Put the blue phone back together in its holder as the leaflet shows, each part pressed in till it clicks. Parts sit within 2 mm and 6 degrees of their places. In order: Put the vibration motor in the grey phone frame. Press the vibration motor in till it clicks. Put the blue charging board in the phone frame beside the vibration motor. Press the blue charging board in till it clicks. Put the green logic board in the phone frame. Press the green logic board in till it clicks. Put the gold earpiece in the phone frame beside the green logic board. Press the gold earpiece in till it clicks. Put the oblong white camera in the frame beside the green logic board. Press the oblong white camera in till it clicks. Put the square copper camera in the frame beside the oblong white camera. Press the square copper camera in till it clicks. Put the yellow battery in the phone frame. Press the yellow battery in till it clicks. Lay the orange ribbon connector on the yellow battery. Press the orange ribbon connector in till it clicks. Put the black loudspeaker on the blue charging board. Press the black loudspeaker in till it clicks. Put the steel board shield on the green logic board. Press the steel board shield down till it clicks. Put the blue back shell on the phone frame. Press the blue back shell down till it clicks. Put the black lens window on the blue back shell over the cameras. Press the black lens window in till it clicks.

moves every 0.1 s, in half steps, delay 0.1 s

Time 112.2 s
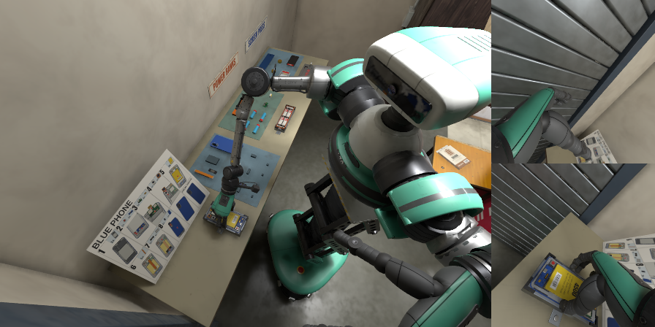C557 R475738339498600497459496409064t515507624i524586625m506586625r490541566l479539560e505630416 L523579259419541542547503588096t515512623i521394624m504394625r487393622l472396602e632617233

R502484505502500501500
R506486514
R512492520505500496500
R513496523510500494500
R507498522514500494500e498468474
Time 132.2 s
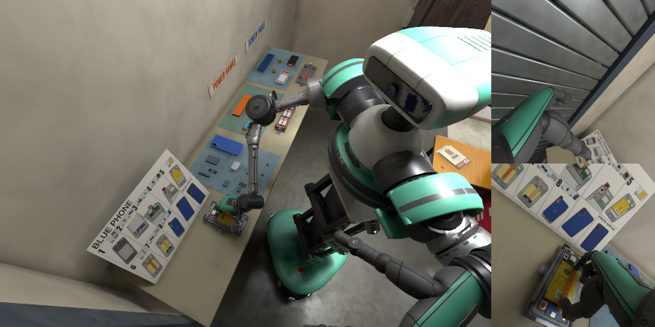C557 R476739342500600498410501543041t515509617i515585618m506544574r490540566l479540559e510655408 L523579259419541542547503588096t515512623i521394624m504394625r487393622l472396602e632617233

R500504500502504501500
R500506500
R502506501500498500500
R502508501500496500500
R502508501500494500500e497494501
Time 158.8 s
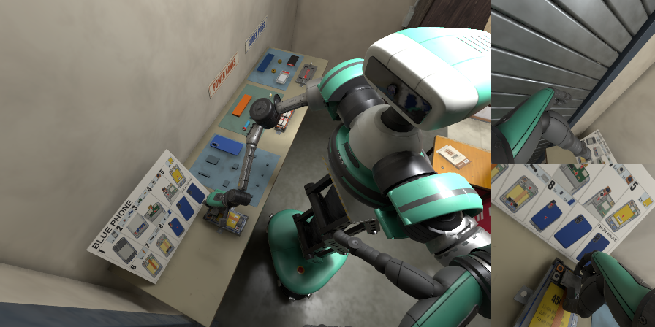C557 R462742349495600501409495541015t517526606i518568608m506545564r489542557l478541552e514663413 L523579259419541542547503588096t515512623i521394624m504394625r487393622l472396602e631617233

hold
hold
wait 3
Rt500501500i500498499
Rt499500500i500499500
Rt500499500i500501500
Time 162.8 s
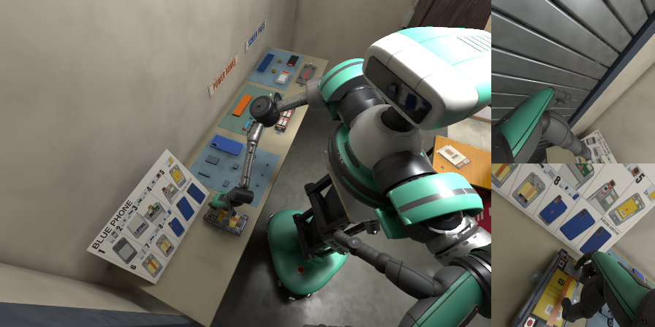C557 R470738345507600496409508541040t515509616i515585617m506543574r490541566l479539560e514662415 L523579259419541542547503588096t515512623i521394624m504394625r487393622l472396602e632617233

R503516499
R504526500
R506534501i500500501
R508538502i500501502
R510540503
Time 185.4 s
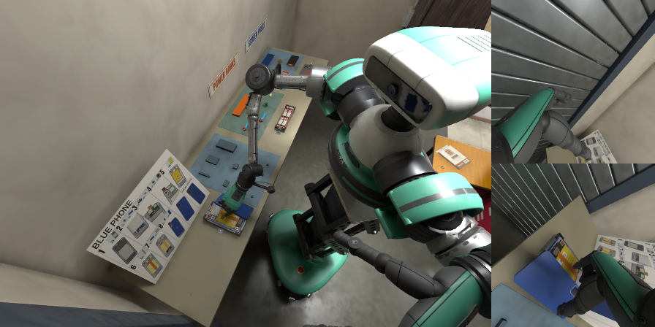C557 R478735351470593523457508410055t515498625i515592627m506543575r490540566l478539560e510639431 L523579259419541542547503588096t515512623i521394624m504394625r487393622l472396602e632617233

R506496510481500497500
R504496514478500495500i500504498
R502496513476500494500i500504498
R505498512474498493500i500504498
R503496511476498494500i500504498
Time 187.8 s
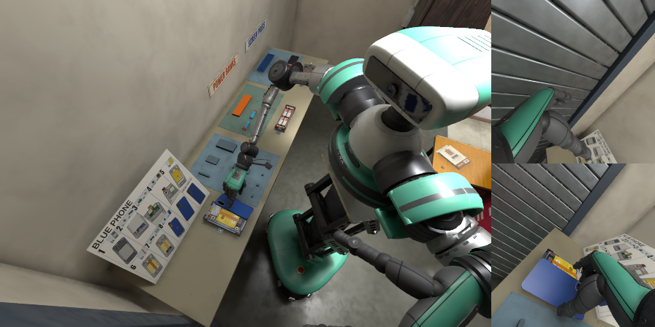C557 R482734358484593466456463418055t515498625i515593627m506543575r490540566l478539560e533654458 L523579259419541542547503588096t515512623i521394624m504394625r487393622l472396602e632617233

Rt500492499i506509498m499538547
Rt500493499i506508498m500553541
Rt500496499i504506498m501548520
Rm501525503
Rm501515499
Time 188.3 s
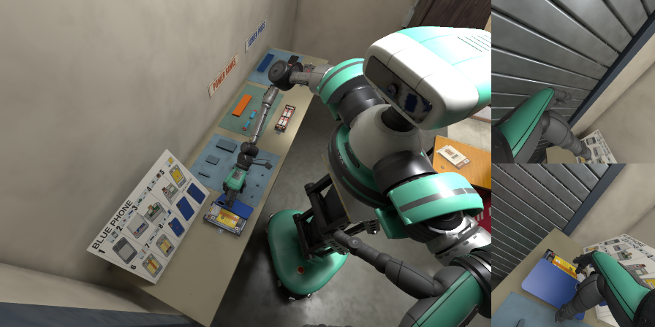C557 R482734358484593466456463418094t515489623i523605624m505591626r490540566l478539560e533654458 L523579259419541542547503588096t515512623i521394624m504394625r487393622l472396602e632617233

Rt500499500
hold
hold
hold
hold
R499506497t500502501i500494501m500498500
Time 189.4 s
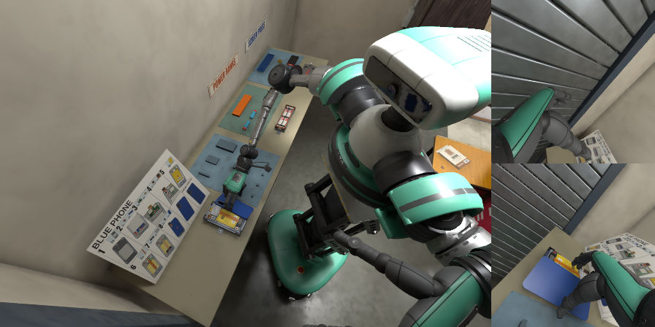C557 R482737357484593466456463418085t515496624i523596625m506597625r490540566l478539560e533657456 L523579259419541542547503588096t515512623i521394624m504394625r487393622l472396602e632617233

R497514494
R498514495t500500499
R497512496i500499500m500498500
R499510497t500501500i501500500m500500501
R499506497t500501500m500501500
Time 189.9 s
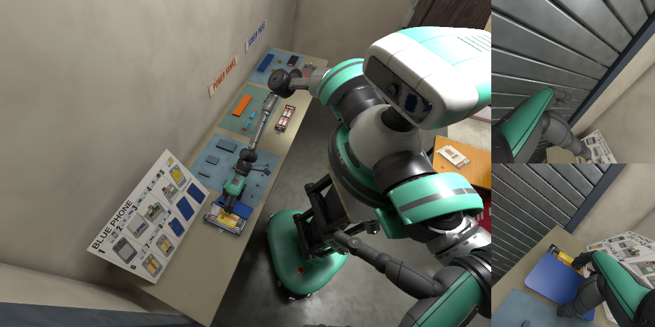C557 R481741355484593466456463418083t515497624i523595625m506595625r490540566l478539560e533661454 L523579259419541542547503588096t515512623i521394624m504394625r487393622l472396602e632617233

Ri500501500m500501500
Rt500502500
hold
hold
Rt500506500i500494500m500495500
hold
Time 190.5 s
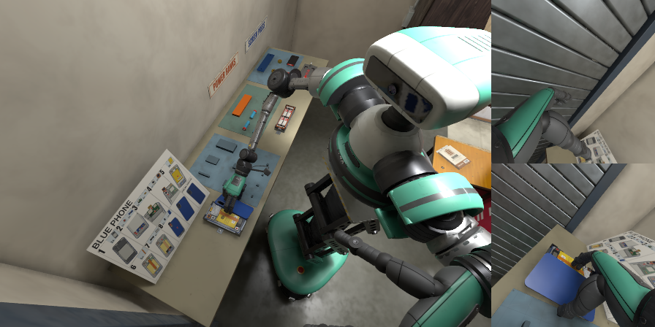C557 R481741355484593467456463418083t515497624i524595625m506595625r490540566l478539560e533660453 L523579259419541542547503588096t515512623i521394624m504394625r487393622l472396602e632617233

Rt500507500i500494500m500495500
Rt500506500i500494500m500495500
Rt500506500i500494500m500495500
R500502500t500507500i500499500m500495500
Rm500501500
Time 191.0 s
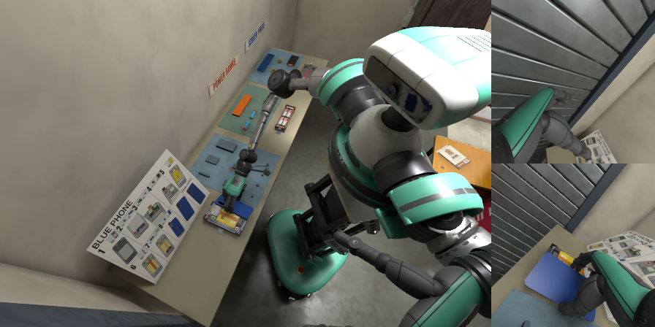C557 R481742355484593467456463418070t515503624i524588625m506589625r490540566l478539560e533661453 L523579259419541542547503588096t515512623i521394624m504394625r487393622l472396602e632617233

Rt500507501m500501500
hold
Rt500506501
Rt500505500
Rt500504500
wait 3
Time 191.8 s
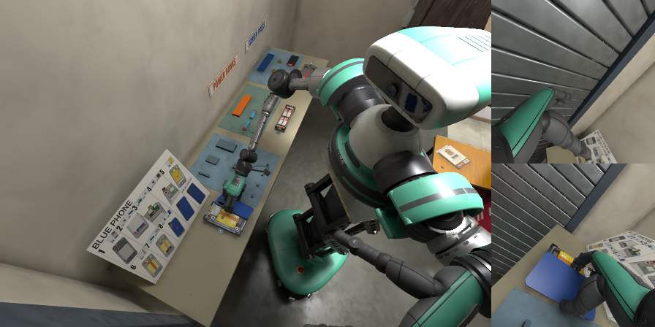C557 R481742355484593467456463418068t515507625i524590625m506590626r490540566l478539560e533661453 L523579259419541542547503588096t515512623i521394624m504394625r487393622l472396602e632617233

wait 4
Rt500503500i500496501m500498500
Rt501509500i500494501m500495500r500500498l500500498
Rt501515499i499491500m500493499r500500497l501500497
Rm500493499
Rt501515499i499491500m500493499r500500497l501501497
Rr500500497
Rl500500498
Rr500500497l500500498
hold
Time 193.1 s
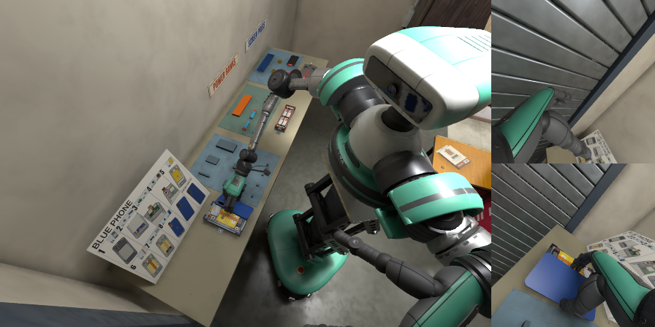C557 R481742355484593467456463418065t515508624i523588625m506588625r490540560l479540555e533661453 L523579259419541542547503588096t515512623i521394624m504394625r487393622l472396602e632617233

Rr500501497l500501498
hold
hold
Rr499501498l500501498
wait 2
R500496500r500502499
R502492501
R501486503
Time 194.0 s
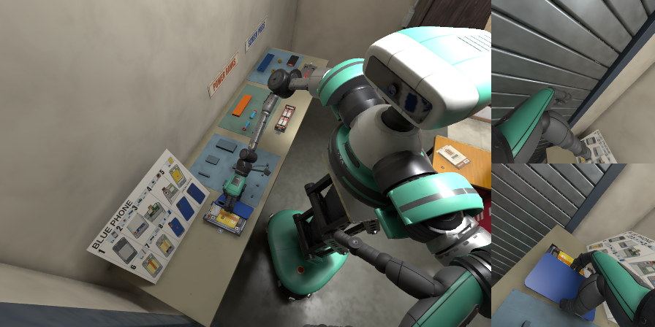C557 R481741355484593467456463418064t515508624i523587625m506588625r490542556l478542551e533661453 L523579259419541542547503588096t515512623i521394624m504394625r487393622l472396602e632617233

R501484503t500516499i500492500m500494500
R499484502
R499488502
R502492501
hold
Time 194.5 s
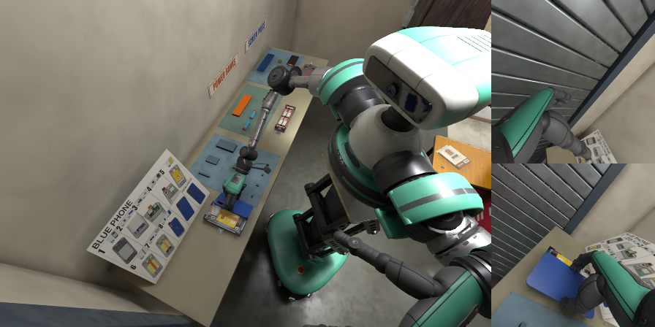C557 R481738356484593467456463418059t514512625i524584626m507587626r490543556l478542551e533658455 L523579259419541542547503588096t515512623i521394624m504394625r487393622l472396602e632617233

R500498500
hold
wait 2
R499498497
R497498496503498499500
R498498495505498498500
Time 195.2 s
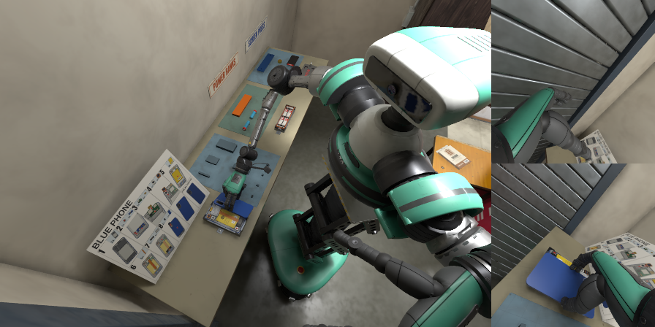C557 R481737356484593466456463418059t514512625i524584626m507587626r490543556l478542551e533658455 L523579259419541542547503588096t515512623i521394624m504394625r487393622l472396602e632617233

R497498494505500498500
R497498492506500497500
R497496494508500497500
R497496494508498497500
R497496492506498497500
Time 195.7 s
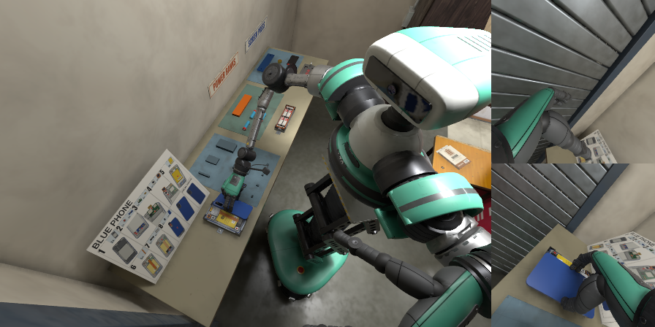C557 R480737354486595472456469416059t514512625i524584626m507587626r490543556l478542551e527653452 L523579259419541542547503588096t515512623i521394624m504394625r487393622l472396602e632617233

R495496493506500497500
R495496493508500497500
R496498491508500497500
R496498491508500497500
R496496491508498497500
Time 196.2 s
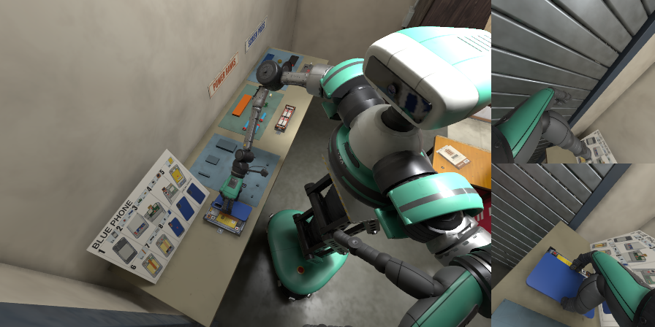C557 R479736352489597478456475414059t514512625i524584626m507587626r490543556l478542551e521647448 L523579259419541542547503588096t515512623i521394624m504394625r487393622l472396602e632617233

R495496493508498497500
R496496491506500497500
R496498491506500497500
R494498490508500497500
R494496490508498497500
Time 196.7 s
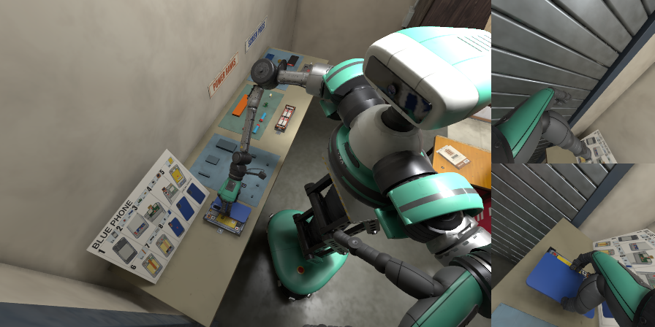C557 R478736350491598485456482412059t514512625i524584626m507587626r490543556l478542551e515641442 L523579259419541542547503588096t515512623i521394624m504394625r487393622l472396602e632617233

R494496490508498497500
R494498490508500497500
R494498490506500497500
R494498490506500497500
R493498487508500497500
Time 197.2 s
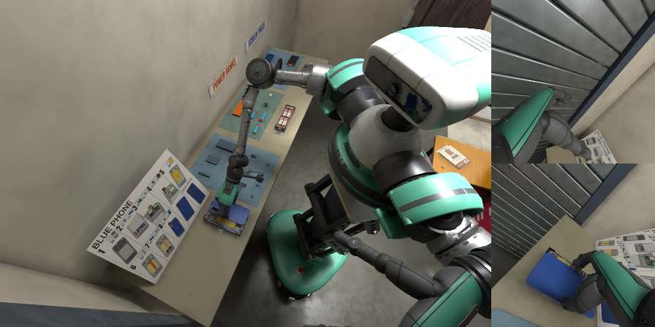C557 R477735347494599491456489411059t514512625i524584626m507587626r490543556l478542551e510634433 L523579259419541542547503588096t515512623i521394624m504394625r487393622l472396602e632617233

R491498486508498497500e483470455
R492498485508498497500e486472454
R492500485506500497500e488478458
R490500481e491484461 Le502498501
R487504482502500501500
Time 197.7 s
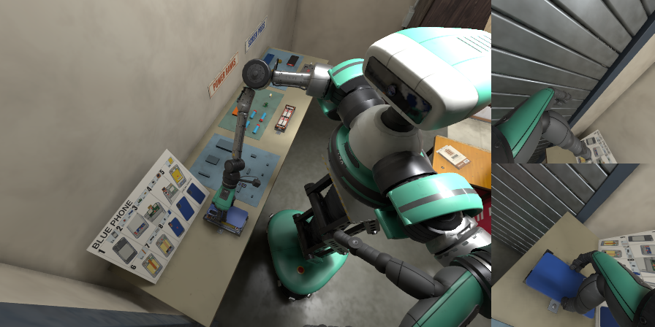C557 R475735344497600497456496410059t514512625i524584626m507587626r490543556l478542551e506627423 L523579259419541542547503588096t515512623i521394624m504394625r487393622l472396602e631617233

R489498483
R493502487
hold
hold
hold
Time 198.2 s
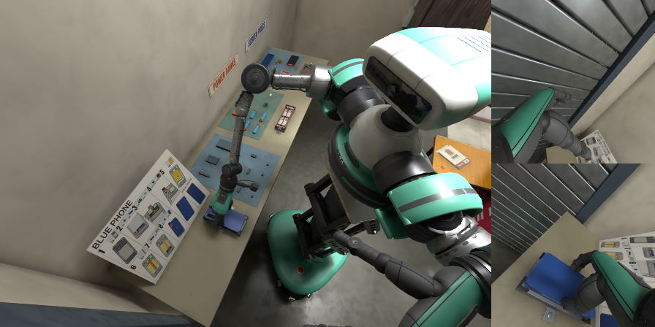C557 R472735340496600498456496410059t514512625i524584626m507587626r490543556l478542551e505627417 L523579259419541542547503588096t515512623i521394624m504394625r487393622l472396602e632617233

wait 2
R500506500501500498500
R499510502
R499512502
R500510500
hold
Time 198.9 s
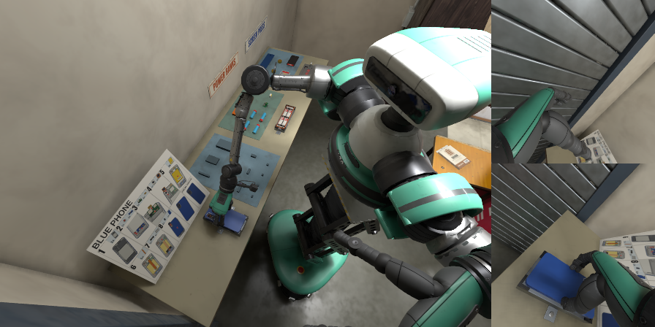C557 R472737341497600498456497410059t514512625i524584626m507587626r490543556l478542551e505628416 L523579259419541542547503588096t515512623i521394624m504394625r487393622l472396602e632617233

hold
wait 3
Rt502511499r500500501l500500501
Rt502503500i500499500m499497499r500499502l501499503
Rt502495500i500504500m499501500r500498505l501498507
Rt502492500i500506500m500503500r500498508l500498505
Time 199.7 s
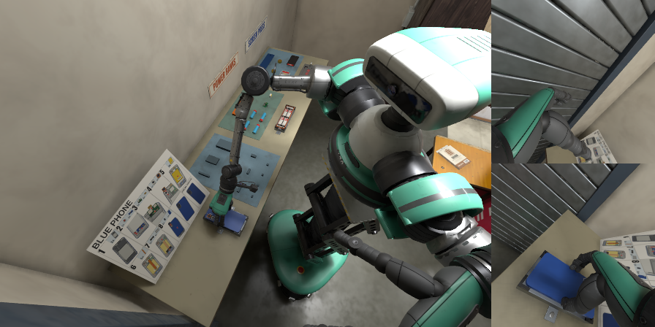C557 R472738340497600498456497410059t513512625i524584626m507587626r490543557l478541552e505628416 L523579259419541542547503588096t515512623i521394624m504394625r487393622l472396602e632617233

Rt502491500m500503500l500499503
Rt501491500r500499505l500500502
Rt501492500r500500502
hold
Rt500499500i500501500m500499500l500500502
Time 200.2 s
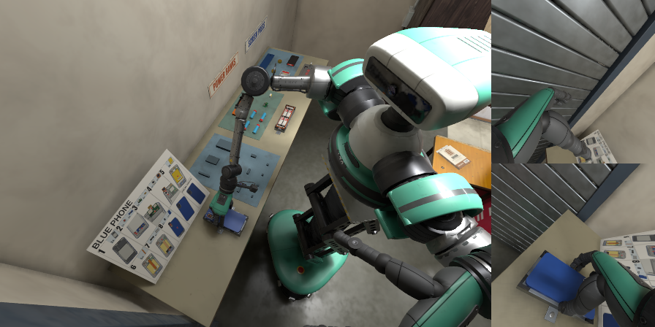C557 R472738340497600499456497410073t515502625i524590626m506590625r490540565l478539558e505628416 L523579259419541542547503588096t515512623i521394624m504394625r487393622l472396602e632617233

Rt500508500i500498500m500496500r500500499l501500500
R500494500t500501500i500499500m500500499r500500501l501500501
R500488500t500501500m500499500
R502484505t499500500i500501500m500502500
R506486514t500501500
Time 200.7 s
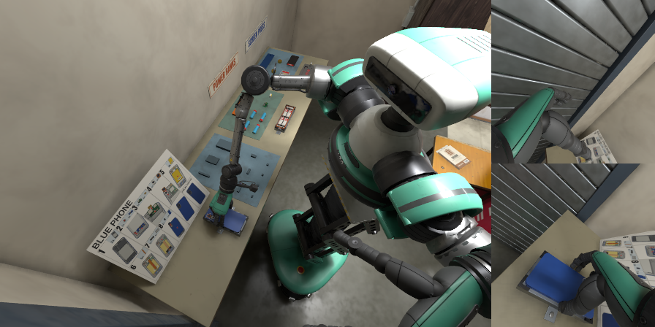C557 R472737340497600498456497410071t515503625i524589626m506589625r490540566l479539559e505628416 L523579259419541542547503588096t515512623i521394624m504394625r487393622l472396602e632617233

R509492521504500497500
R510496523508498493500
R508498523511498492500e499472481
R503500520512498495500e502486501
R506500519510496494500e501500507
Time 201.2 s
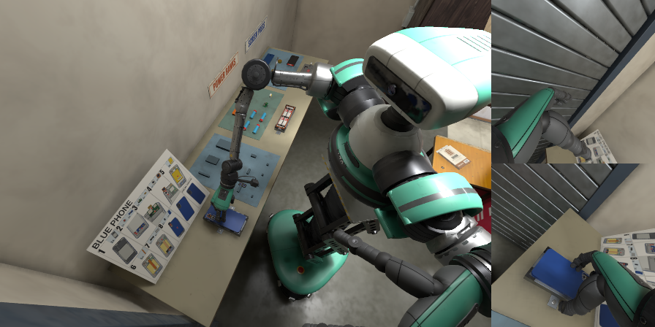C557 R474735346500600503457503410071t515504625i524590626m506590625r490541566l479539560e505622416 L523579259419541542547503588096t515512623i521394624m504394625r487393622l472396602e632617233

R509502518505496494500e503502515
R510502516
R508504511
hold
hold
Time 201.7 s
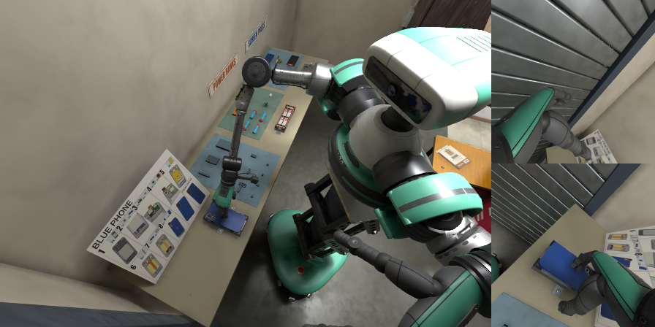C557 R476735350503600508459508409071t515504625i524590626m506590625r490541566l479539560e506623420 L523579259419541542547503588096t515512623i521394624m504394625r487393622l472396602e632617233

hold
hold
hold
R502506501
R503512499e501520507
